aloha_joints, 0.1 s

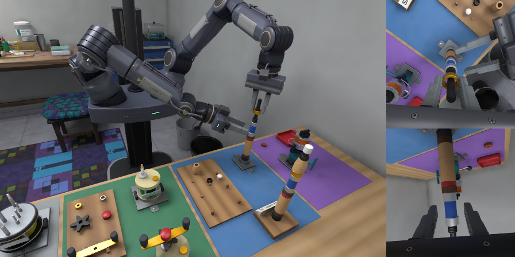R joints -21 71 24 80 -46 -14 -4, 529 315 174, 35 87 -34, -93 37 1, 42. L joints 14 32 11 69 -27 79 129, 544 350 255, 0 0 -100, -79 -62 0, 26. Torso joints 495. Base. Camera 1049 -100 583, -77 32 -56, 35 93 6
[0.237, 0.558, 0.193, 1.200, -0.468, 1.382, 2.250, 0.23, -0.361, 1.239, 0.421, 1.391, -0.801, -0.252, -0.062, 0.38, 0.495, 0.000, 0.000, 0.000]

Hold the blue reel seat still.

[0.245, 0.570, 0.184, 1.235, -0.470, 1.331, 2.257, 0.01, -0.373, 1.280, 0.447, 1.318, -0.821, -0.212, -0.054, 0.38, 0.495, 0.000, 0.000, 0.000]
